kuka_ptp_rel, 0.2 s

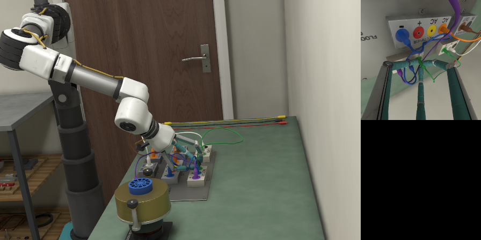R joints 73 91 -100 94 133 -31 -78, 504 -537 54, 57 40 -72, 44 60 67, 14, tips 0 -15 199, 9 8 199, -12 7 199. Torso joints 458. Base. Camera 516 -1955 664, -3 95 -31, 99 0 -11

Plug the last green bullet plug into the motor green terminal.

PTP_REL {A1 0.71, A2 -2.20, A3 0.54, A4 -6.13, A5 6.78, A6 -7.31, A7 -10.53}
GRIP(0.0)
